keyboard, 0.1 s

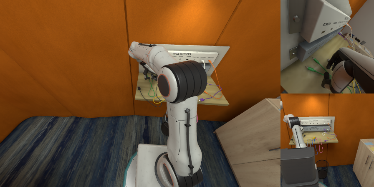R 93 513 621, -6 100 3, 99 5 11, 4, tips 24 48 154, 25 85 157, 8 62 105, -14 57 94, -31 56 84. Base. Camera 1418, 0 74 67, 100 0 0

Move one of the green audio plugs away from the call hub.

> d5 f1 w9 x1
